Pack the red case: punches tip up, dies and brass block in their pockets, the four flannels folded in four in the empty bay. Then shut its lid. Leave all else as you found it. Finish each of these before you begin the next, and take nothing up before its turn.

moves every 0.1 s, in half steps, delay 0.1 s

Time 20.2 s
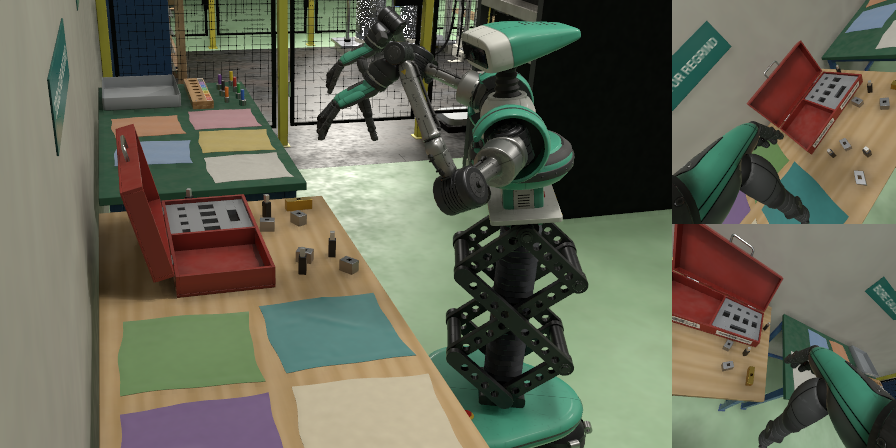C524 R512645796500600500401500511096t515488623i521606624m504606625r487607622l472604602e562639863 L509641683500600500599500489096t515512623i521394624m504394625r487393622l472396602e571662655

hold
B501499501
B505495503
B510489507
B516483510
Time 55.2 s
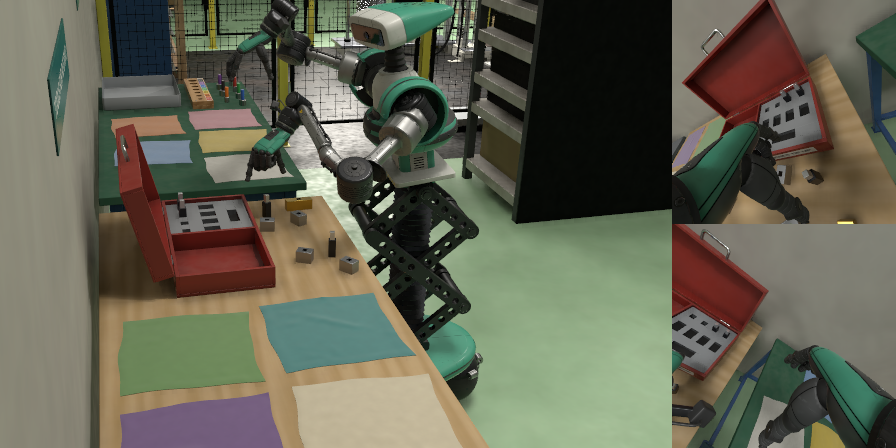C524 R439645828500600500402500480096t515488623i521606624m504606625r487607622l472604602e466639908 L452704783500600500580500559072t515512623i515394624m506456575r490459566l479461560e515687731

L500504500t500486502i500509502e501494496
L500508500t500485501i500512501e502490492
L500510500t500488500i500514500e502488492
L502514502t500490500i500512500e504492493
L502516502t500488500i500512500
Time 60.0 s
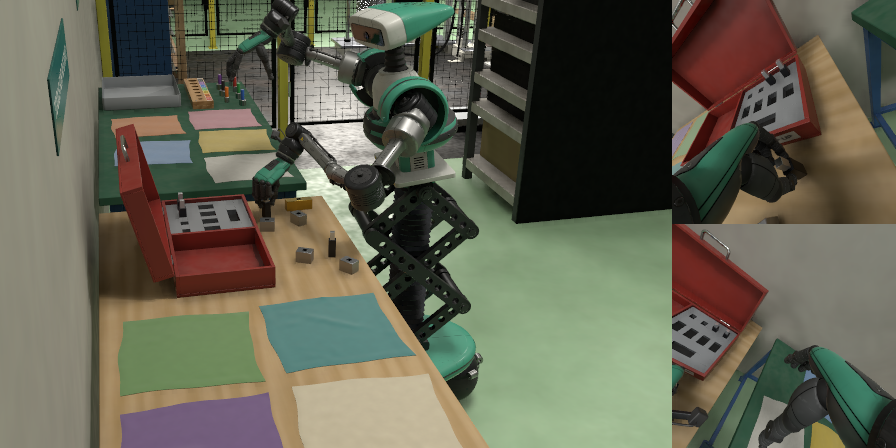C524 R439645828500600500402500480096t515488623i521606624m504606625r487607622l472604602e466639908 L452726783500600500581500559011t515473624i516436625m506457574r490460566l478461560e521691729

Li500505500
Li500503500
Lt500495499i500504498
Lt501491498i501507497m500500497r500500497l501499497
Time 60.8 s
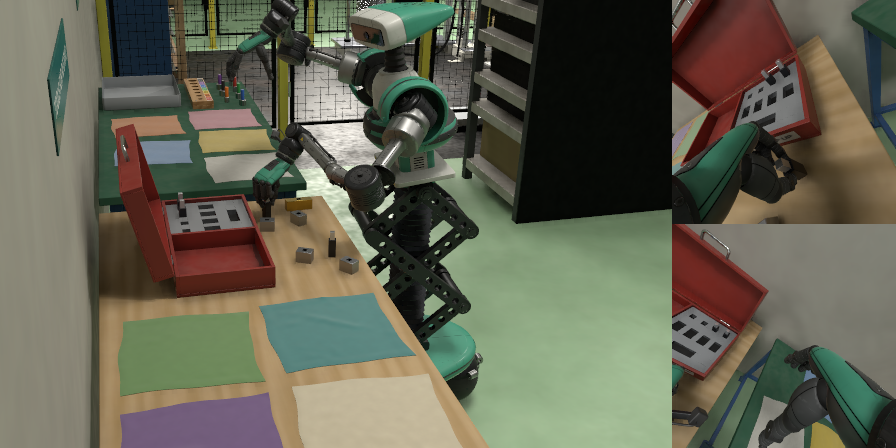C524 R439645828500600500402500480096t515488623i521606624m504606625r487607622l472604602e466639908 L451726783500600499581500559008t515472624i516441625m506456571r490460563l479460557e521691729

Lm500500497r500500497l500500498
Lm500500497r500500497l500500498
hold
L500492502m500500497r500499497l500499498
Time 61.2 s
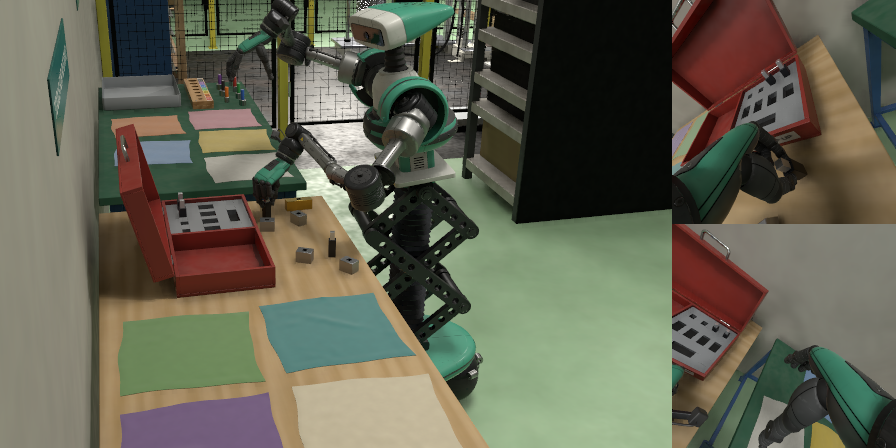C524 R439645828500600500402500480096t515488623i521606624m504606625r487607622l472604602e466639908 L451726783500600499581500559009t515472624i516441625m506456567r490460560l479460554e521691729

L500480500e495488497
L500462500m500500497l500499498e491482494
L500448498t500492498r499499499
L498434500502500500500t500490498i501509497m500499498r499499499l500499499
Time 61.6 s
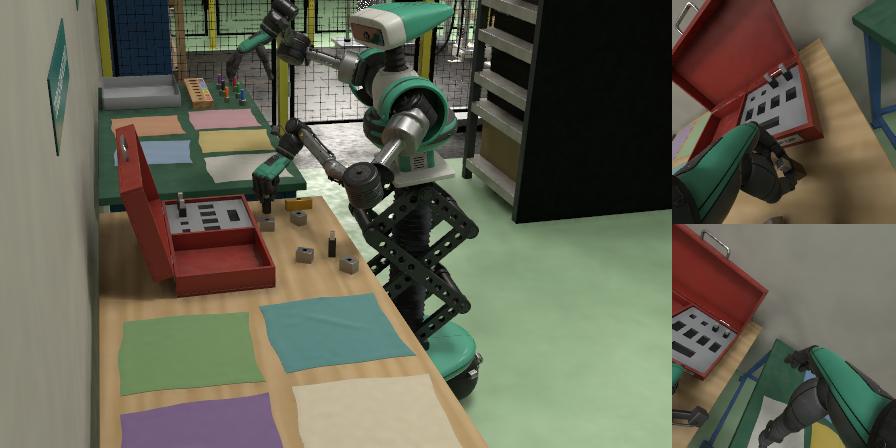C524 R439645828500600500402500480096t515488623i521606624m504606625r487607622l472604602e466639908 L451723783500600500581500559009t515472624i516441625m506456565r491459557l479459552e520689729

L493422496t501489498i502510497l500499499
L475430482500504500500t501488497i502511496r500499499
L455452465500510500500
L439476453500512500500i502512496
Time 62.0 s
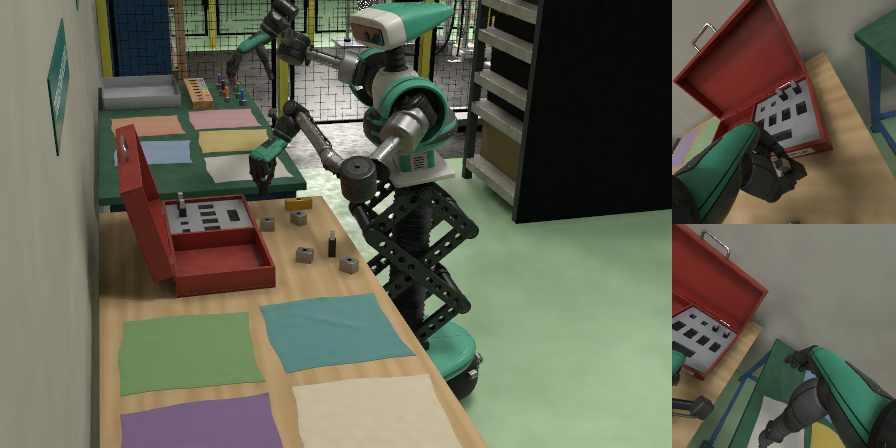C524 R439645828500600500402500480096t515488623i521606624m504606625r487607622l472604602e466639908 L449709782500600500581500558008t515471624i516441625m506455563r490458556l478458551e517685729

L433492450500514502500
L430496449500512502500e502484490
L430498449500512502500e497484493
L430498449500512502500
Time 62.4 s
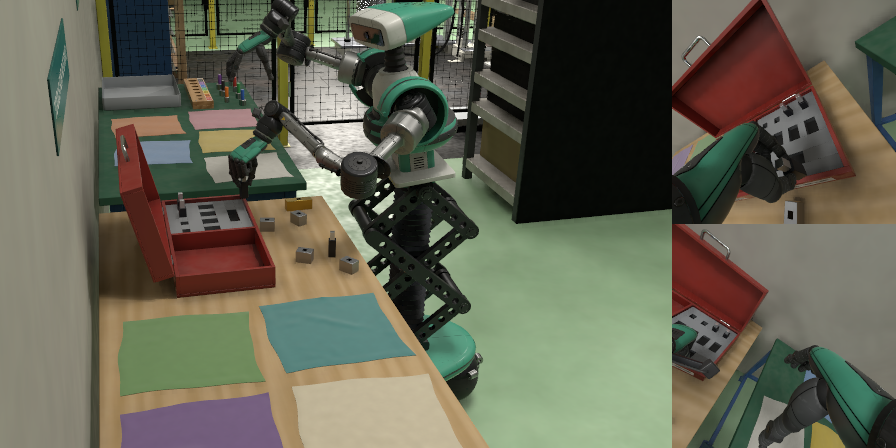C524 R439645828500600500402500480096t515488623i521606624m504606625r487607622l472604602e466639908 L435706771500600500587500550008t515471624i517441625m506455563r490457556l478458551e517682727

L432500450500514502500
L430498449502514502500
L430498447500512502500
L430498447500512502500
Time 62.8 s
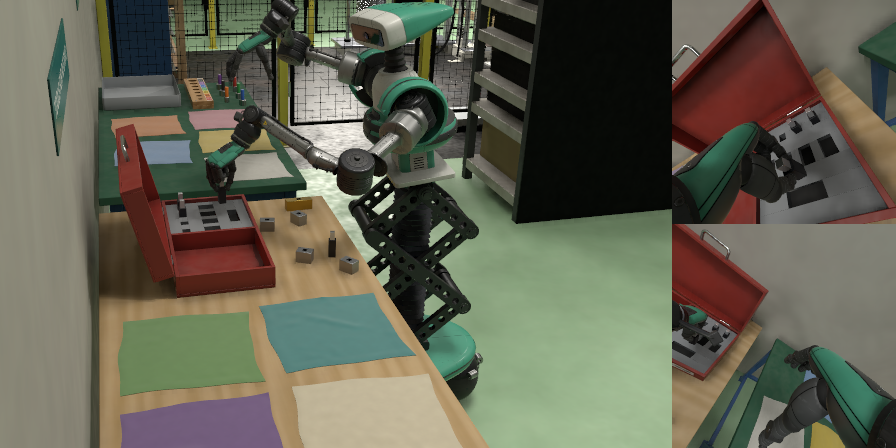C524 R439645828500600500402500480096t515488623i521606624m504606625r487607622l472604602e466639908 L420706760500600501591499542008t515471624i517441625m506455563r490457556l478458551e515680728

L430498449500512502500
L430498449500514502500t502488497
L431502451500516502500
L442512458499512504500
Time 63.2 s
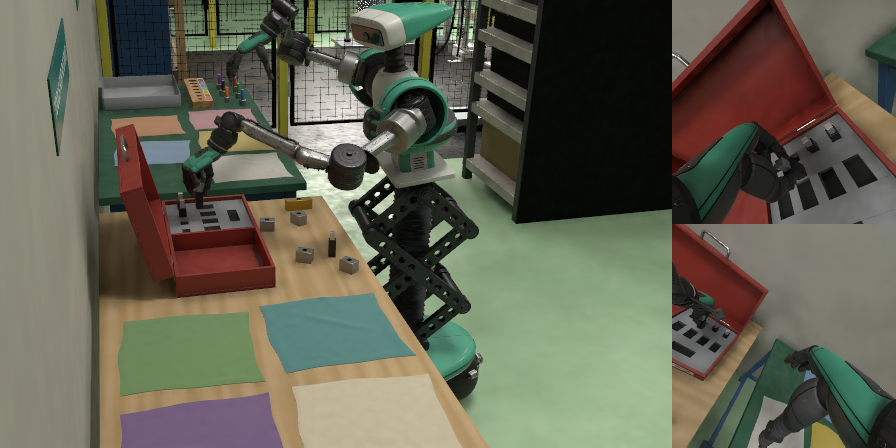C524 R439645828500600500402500480096t515488623i521606624m504606625r487607622l472604602e466639908 L406706750501600501594499533008t515471624i517441625m506455563r490457556l478458551e509678731

L460526470
L479534483
L493534494e502506502
L500522500
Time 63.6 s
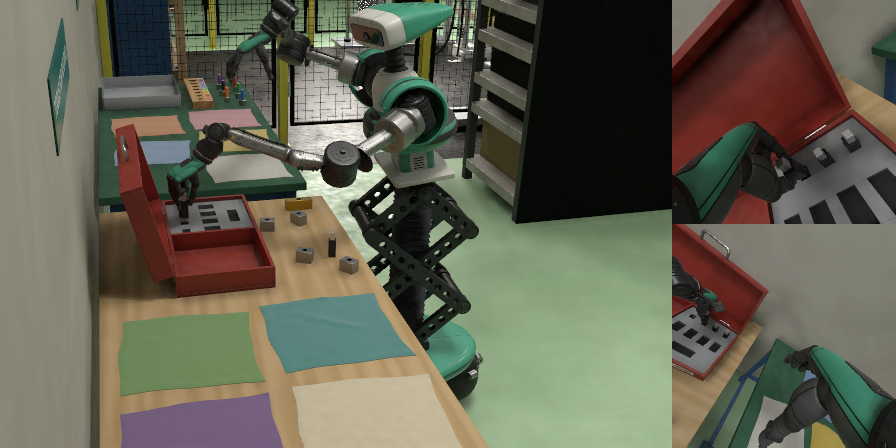C524 R439645828500600500402500480096t515488623i521606624m504606625r487607622l472604602e465639908 L399712744500600501596500529008t515471624i517441625m506455563r490457556l478458551e505678735

hold
hold
hold
L500498500500498500500
L498500500500494500500t503488497i501511496
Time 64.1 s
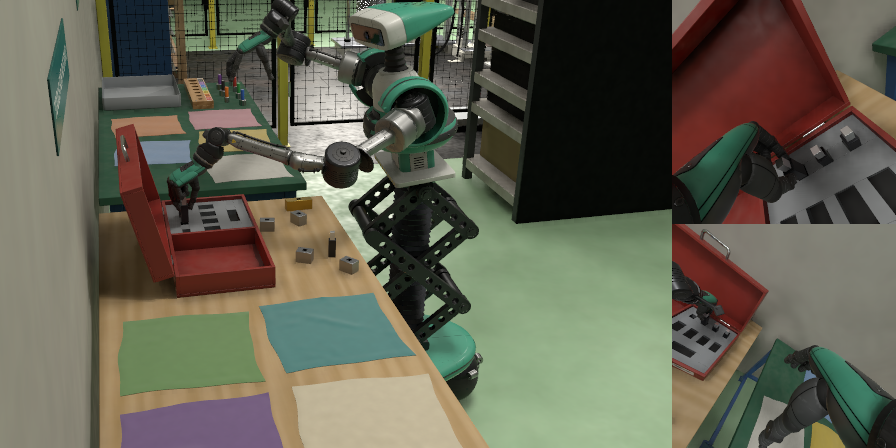C524 R439645828500600500402500480096t515488623i521606624m504606625r487607622l472604602e466639908 L399714744500600500596500529008t515471624i517441625m506455563r490457556l478458551e506678735

L498502500500492500500
L500506500
L500508500
L500510500
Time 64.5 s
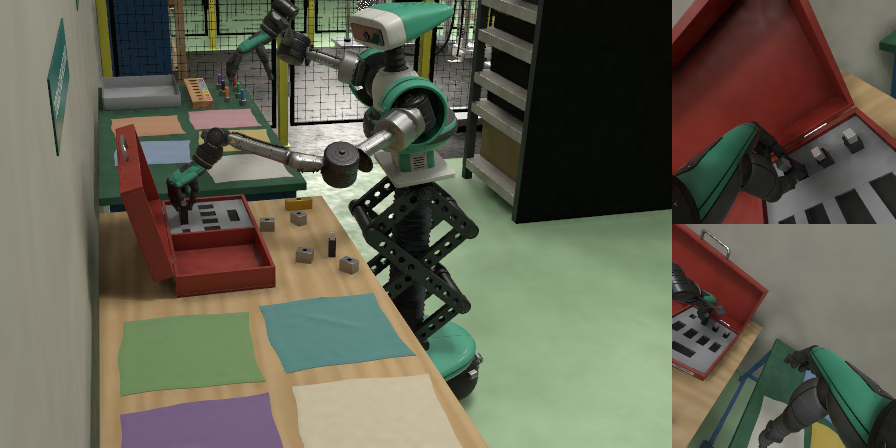C524 R439645828500600500402500480096t515488623i521606624m504606625r487607622l472604602e466639908 L399714744500600500594500533008t516471624i516441625m506455563r490457556l478458551e505678736

L500510500
L500498500
hold
hold
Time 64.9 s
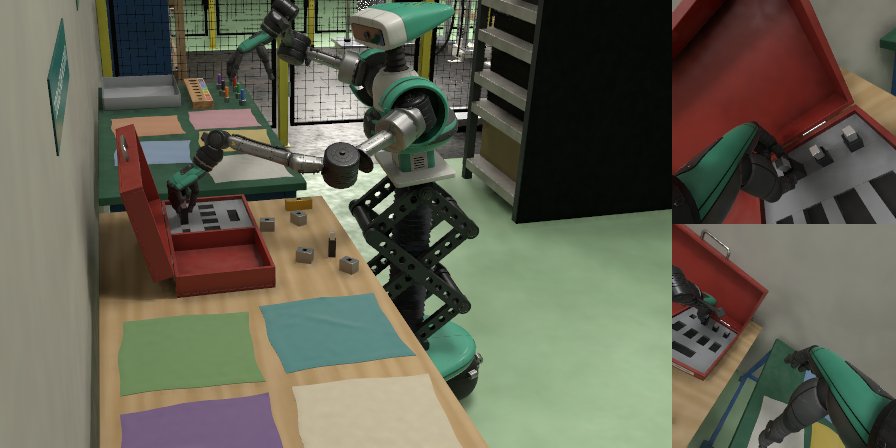C524 R439645828500600500402500480096t515488623i521606624m504606625r487607622l472604602e466639908 L399716744500600500594500533008t516471624i516441625m506455563r490457556l478458551e505679736

hold
hold
hold
hold
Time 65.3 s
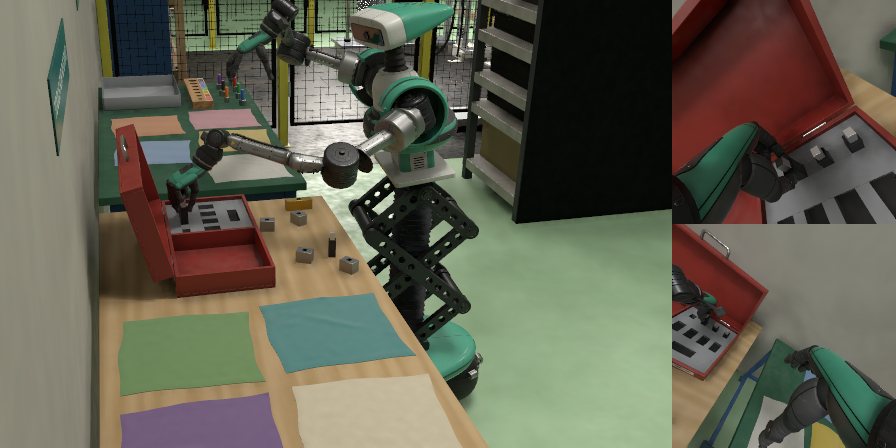C524 R439645828500600500402500480096t515488623i521606624m504606625r487607622l472604602e466639908 L399715744500600500594500533008t516471624i516441625m506455563r490457556l478458551e505679736

L502498502500502500500
L502500502
L502504500
L500508500
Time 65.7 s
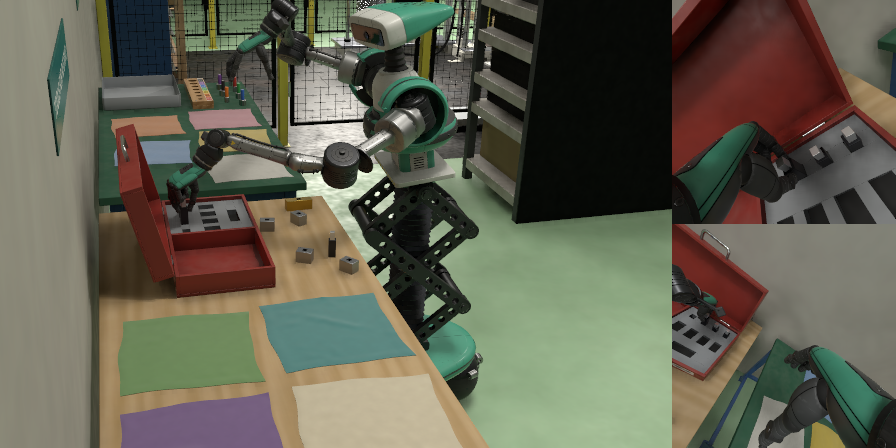C524 R439645828500600500402500480096t515488623i521606624m504606625r487607622l472604602e466639908 L399715744500600500595500532008t516471624i516441625m506455563r490457556l478458551e505679736

L500512500
L500496500
hold
hold
